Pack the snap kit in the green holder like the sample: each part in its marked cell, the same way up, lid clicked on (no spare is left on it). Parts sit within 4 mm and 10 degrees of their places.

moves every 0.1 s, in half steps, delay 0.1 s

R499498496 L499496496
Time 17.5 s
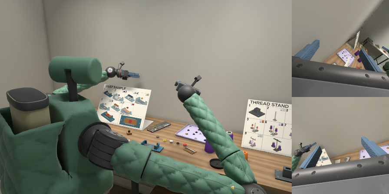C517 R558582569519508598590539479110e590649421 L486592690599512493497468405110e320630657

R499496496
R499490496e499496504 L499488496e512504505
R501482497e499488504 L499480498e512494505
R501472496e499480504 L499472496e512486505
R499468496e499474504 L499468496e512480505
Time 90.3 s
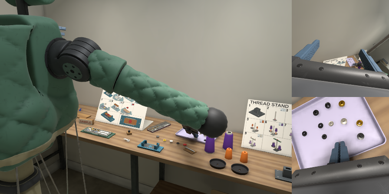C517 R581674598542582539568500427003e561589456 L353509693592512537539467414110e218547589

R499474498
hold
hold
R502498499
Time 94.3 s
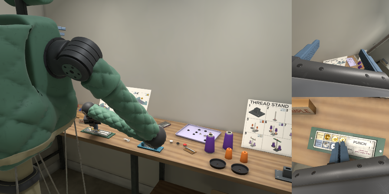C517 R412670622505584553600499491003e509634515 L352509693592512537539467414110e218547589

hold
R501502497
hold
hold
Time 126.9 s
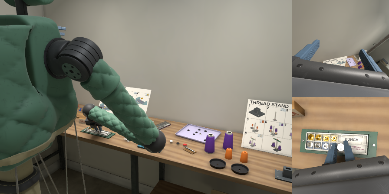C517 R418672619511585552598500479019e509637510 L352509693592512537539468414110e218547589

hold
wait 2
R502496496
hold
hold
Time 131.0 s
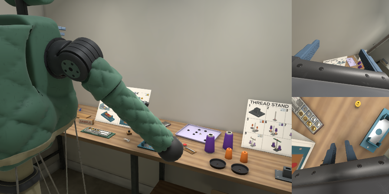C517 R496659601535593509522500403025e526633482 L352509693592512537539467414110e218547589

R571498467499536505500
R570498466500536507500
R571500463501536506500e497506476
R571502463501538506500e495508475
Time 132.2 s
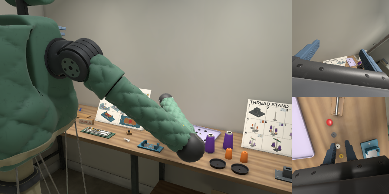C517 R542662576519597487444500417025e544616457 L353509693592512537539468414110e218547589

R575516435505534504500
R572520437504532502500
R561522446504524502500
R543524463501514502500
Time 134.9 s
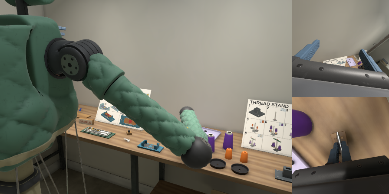C517 R564676558511598486421500439008e544613440 L352509693592512537539468414110e218547589

R501496497
R501486497
R501476497
R501468497
R501468497
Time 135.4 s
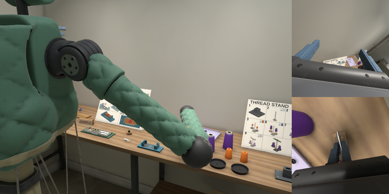C517 R564674558511598486421500439008e545612440 L353509693592512537539467414110e218547589

R501478497
hold
hold
hold
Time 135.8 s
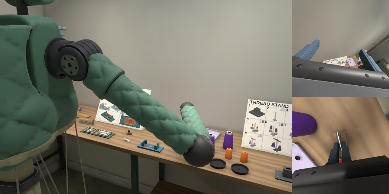C517 R564670558511598486421500439008e546610440 L352509693592512537539467414110e218547589

R483494515503498501500
R463488531503496501500
R443482550500494500500e482536557
R430476562500494500500
R419476568500494500500
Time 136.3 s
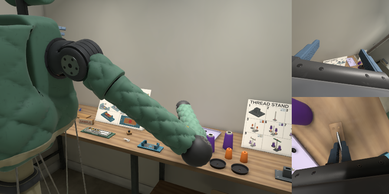C517 R557668564511599487422500437008e545614445 L353509693592512538539468414110e218547589

R418476567500492500500
R415480564500490500500e488518579
R411482562500490500500e502500578
R410484556501492502500e511486577
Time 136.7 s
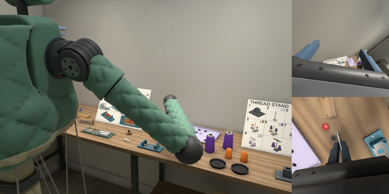C517 R539664579512598487426500433008e541620460 L352509693592512537539467414110e218547589

R408488552501490502500e513482578
R404490550501490502500e503488580
R403492548501490502500e495492582
R400492547501490502500e489496583
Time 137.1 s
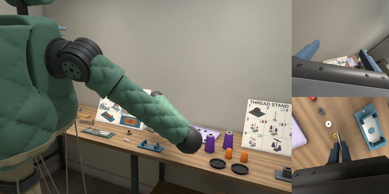C517 R519661591513598488431500428008e543616475 L352509693592512537539467414110e218547589

R401492544500490500500e490494585
R403494541500490500500e485494585
R402494542501488502500e483490589
R402496539501488502500e476492586
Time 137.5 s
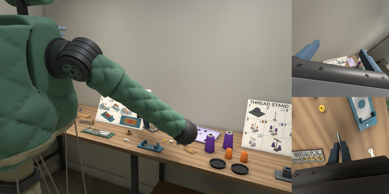C517 R498660601514598489437500423008e541615492 L352509693592512537539467414110e218547589

R398496539501490502500e475488591
R397500535500490500500e471488589
R398500532500490500500e460498586
R394502530501490502500e461492588
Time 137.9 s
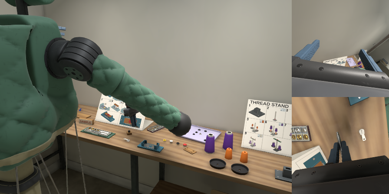C517 R477660610515598490443500418008e537612509 L352509693592512537539467414110e218547589

R395504527501490502500e456496584
R399506522501492502500e445510572
R394510516501492502500
R395514511500492500500e440508568
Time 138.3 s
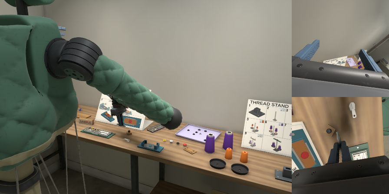C517 R454662616515598491449500414008e528612525 L352509693592512537539467414110e218547589

R397516507500492500500e447492571
R411520506e448498558
R433522505501496502500
R461528500
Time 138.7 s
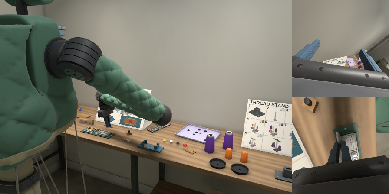C517 R433666619516598492453500412008e517613537 L352509693592512537539467414110e218546589

R486528499
R498516497
R501502497
hold
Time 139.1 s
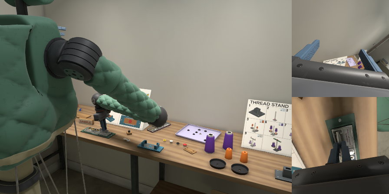C517 R427672619515599492454500411008e513616538 L352509693592512537539467414110e218547589

hold
hold
hold
hold
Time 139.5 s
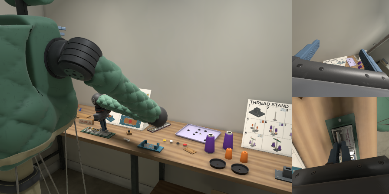C517 R427672619515599492454500411008e513616538 L352509693592512537539467414110e218547589

hold
R501504497
R502510496499500498500
R502508496
hold
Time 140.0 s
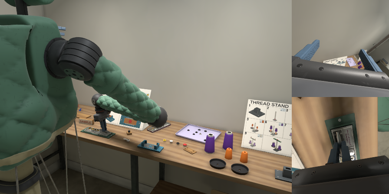C517 R427673619516598492454500411008e513616538 L352509693592512537539467414110e218547589

hold
hold
R501498497500500500510
R501498497500500500507
hold
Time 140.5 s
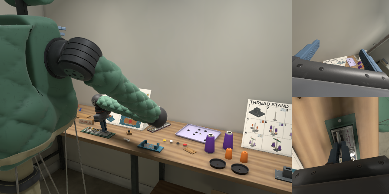C517 R428674619516598492454500411012e513616538 L352509693592512537539467414110e218547589

hold
R500486500
R496464500502496499500
R487454505501486497500
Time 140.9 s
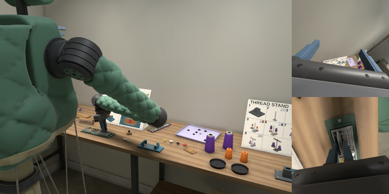C517 R427673619516598492454500411015e513616538 L352509693592512537539467414110e218547589

R472462512498474497500
R460474514498466497500
R458478515500464496500
R459482517500464496500
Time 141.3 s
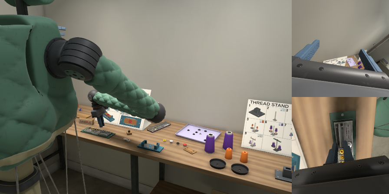C517 R422665622519598494470500405015e510611545 L352509693592512537539467414110e218547589

R464486517500464496500
R462488515500464496500
R464488514500464496500
R464490514500464496500
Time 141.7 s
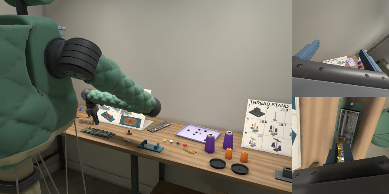C517 R414663626524597500496500400015e505607554 L352509693592512537539467414110e218547589

R464490514501464495500
R463492512501464495500
R467492515502464496500
R466492513501464497500
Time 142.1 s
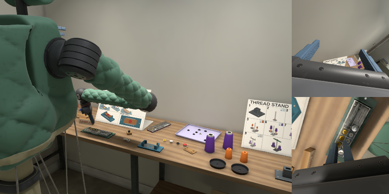C517 R406661629527596507523500403015e500601561 L352509693592512537539467414110e218547589

R468492512502464496500
R468494512502464496500
R468494512502464496500
R468494512502464496500
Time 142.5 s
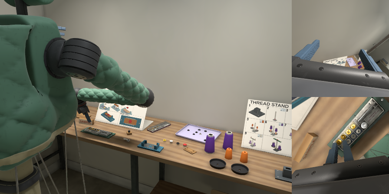C517 R398661632527595515549500413015e496597567 L352509693592512537539467414110e218547589

R466494513502464496500
R467496510505464497500
R468494512505464497500
R467494510503464498500
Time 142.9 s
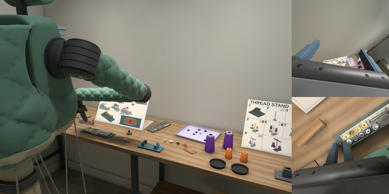C517 R391660636525594524570500428015e492592572 L352509693592512537539467414110e218546589

R467494510503464498500
R469496511505464497500
R469496511505464497500
R467496510504462500500
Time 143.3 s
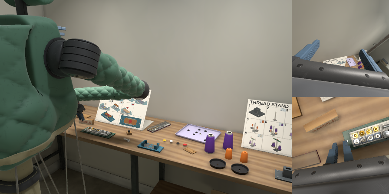C517 R384660638519593532586500449015e490588575 L352509693592512537539467414110e218546589

R467494510504464500500
R466496509504464500500
R466496509504464500500
R467496510504464500500
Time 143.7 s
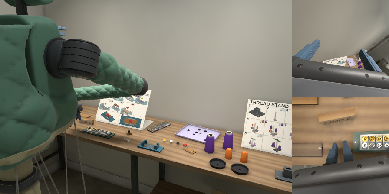C517 R377660641510591539597500475015e488584578 L352509693592512537539467414110e218547589

R467496510506462499500e484478516
R467498510507464500500
R467496510505464501500
R466498509504464502500
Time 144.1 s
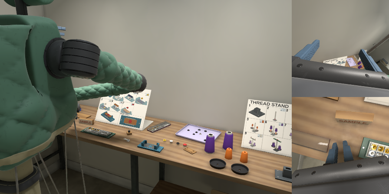C517 R369660644500590544600500501015e486579581 L352509693592512537539467414110e218547589

R466496509505464501500
R466498509505464501500
R467498510505464501500
R466498509504464502500
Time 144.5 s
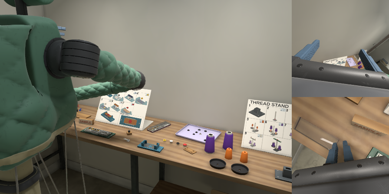C517 R362660646487588546596500528015e484576583 L352509693592512537539467414110e218547589

R463498508504464502500
R464500510504464502500
R461502509505464504500
R462502511505464504500
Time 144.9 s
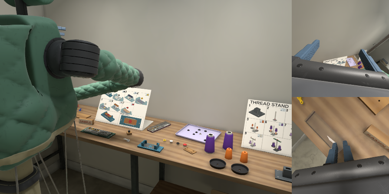C517 R354660649474587543585500553015e481572585 L352509693592512537539467414110e218547589

R459502510505464504500
R459504510504464502500
R458508511502462503500
R456508512503462505500
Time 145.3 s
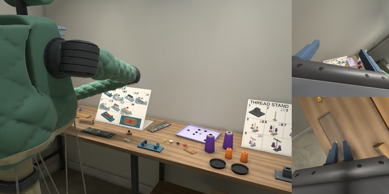C517 R345662652461585537568500573015e476569588 L352509693592512537539467414110e218547589

R456512512503464505500
R459516510502472503500
R474522506501486502500
R486520499
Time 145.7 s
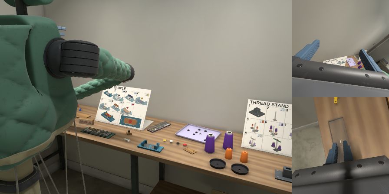C517 R336665655451583527548500588015e467566591 L352509693592512537539467414110e218546589

hold
hold
hold
R501496497
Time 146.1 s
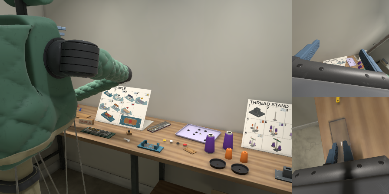C517 R334668656450583526546500589015e465568591 L352509693592512537539467414110e218546589

R501498497500498500540
R501498497500498500540
R501496497502500499540
R501496497502500499537
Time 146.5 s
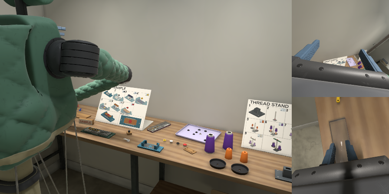C517 R334668656450583525545500589038e465568591 L352509693592512537539467414110e218547589

hold
hold
hold
hold
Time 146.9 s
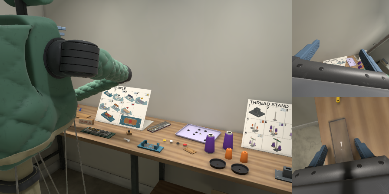C517 R334668656450583526545500589075e465568591 L352509693592512537539467414110e218547589

R500506496
R499522498
R499532498501500502500
R501530497
R501518495
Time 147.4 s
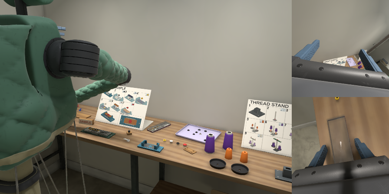C517 R333673656450583526545500589075e463571590 L352509693592512537539467414110e218547589

hold
R500498496
hold
hold
R502498496
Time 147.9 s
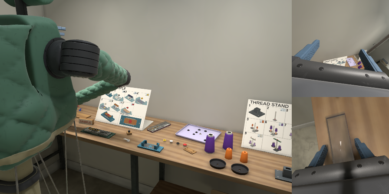C517 R333675656449582526545500589075e463573590 L352509693592512537539467414110e218546589

hold
hold
R501496495
hold
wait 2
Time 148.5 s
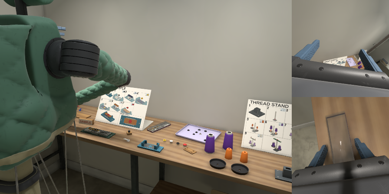C517 R334676656449582526545500589075e463573590 L352509693592512537539467414110e218547589

R502498496500500500497
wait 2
R501496497500500500497
hold
R500496496500500500497
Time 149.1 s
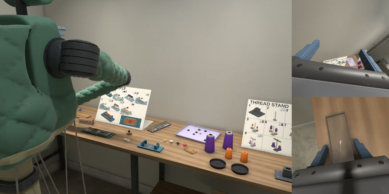C517 R334676656449582526545500589069e463573590 L352509693592512537539467414110e218547589

hold
R500496496502500499497
hold
R502496496500500500497
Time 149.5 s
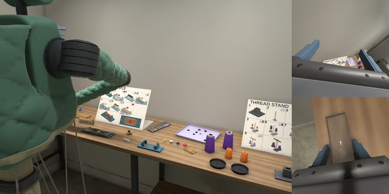C517 R334676656450582526545500589063e463573590 L352509693592512537539467414110e218547589

hold
R501496497500500500497
hold
R500496496500500500497
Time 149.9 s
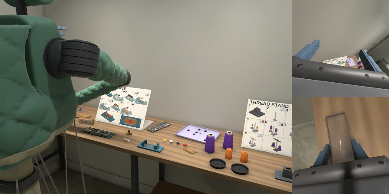C517 R334676656450582526545500589058e463573590 L352509693592512537539467414110e218547589

hold
hold
R502490496
R502478496
R501468497500500500497
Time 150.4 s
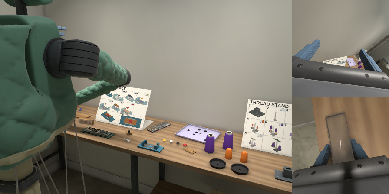C517 R334675656450582526545500589057e463573590 L352509693592512537539467414110e218547589

R501462497
R500468496
hold
hold
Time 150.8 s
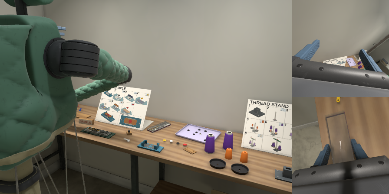C517 R334669656450583526545500589057e465569591 L352509693592512537539467414110e218546589

hold
R516482491
R532470483
R559466474
R579470465e568472490
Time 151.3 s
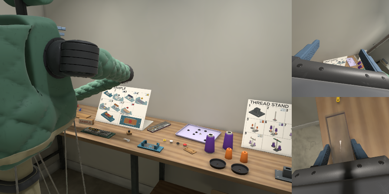C517 R337666655450583526545500589057e469567591 L352509693592512537539467414110e218547589

R594474459e579472484
R593480457499500498500e577480478
R597486457
R596488458499500498500
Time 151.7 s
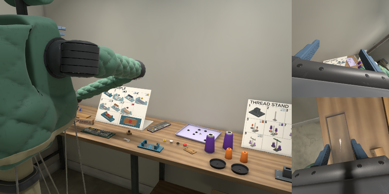C517 R355661647450583526545500589057e487561586 L352509693592512537539468414110e218546589

R594492459
R596494458499500498500
R599496456
R596496458499500498500
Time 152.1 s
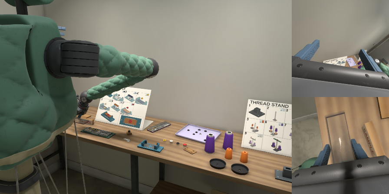C517 R375659639451583526546499589057e506557578 L352509693592512537539467414110e218546589

R594500459
R596504458499500498500
R593510457
R589516462
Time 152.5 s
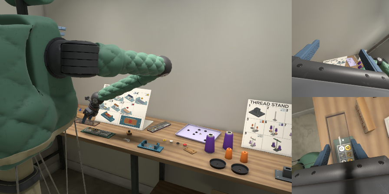C517 R396660630452584526546499589057e523553568 L352509693592512537539468414110e218546588

R574522468e536494470
R553526476499500498500e521502481
R529530485e503516494
R509528492
